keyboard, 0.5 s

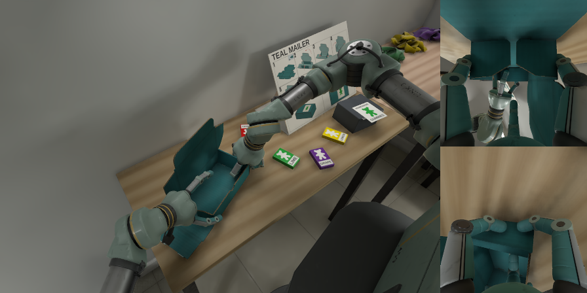R 40 654 501, -22 96 16, 39 24 -89, 22, tips 0 -21 130, 17 6 130, -15 9 130. L -74 613 372, 46 57 68, -88 41 24, 131, tips 0 77 147, 65 -39 148, -59 -34 150. Base. Camera 675, -3 74 67, 100 4 0

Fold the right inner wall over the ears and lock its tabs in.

R> z17 thumb 0 -1 1 index -3 0 -1 middle -3 2 1 L> z2 thumb -1 5 -1 index 7 -3 -2 middle -8 -4 -2
